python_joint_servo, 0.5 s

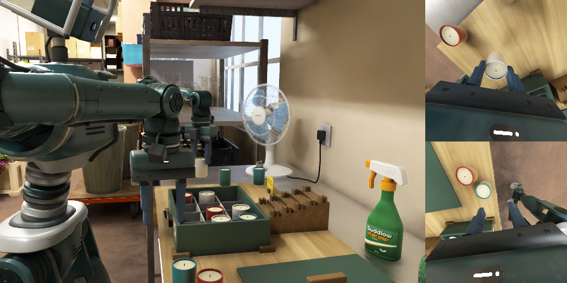R joints 114 72 -111 134 -84 87 -48, 323 -270 164, 0 0 -100, -95 -30 0, 50. L joints 114 77 -117 124 -88 84 -79, 358 329 139, 0 1 -100, 82 -57 0, 45. Torso joints 473. Base. Camera 430 -898 407, -3 99 -16, 100 3 1
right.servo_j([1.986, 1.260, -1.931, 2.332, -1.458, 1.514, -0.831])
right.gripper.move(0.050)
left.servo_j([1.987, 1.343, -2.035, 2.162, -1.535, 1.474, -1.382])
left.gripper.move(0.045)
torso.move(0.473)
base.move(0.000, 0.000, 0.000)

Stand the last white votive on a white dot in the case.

left.servo_j([1.984, 0.967, -1.973, 2.251, -1.431, 1.383, -1.013])
left.gripper.move(0.038)
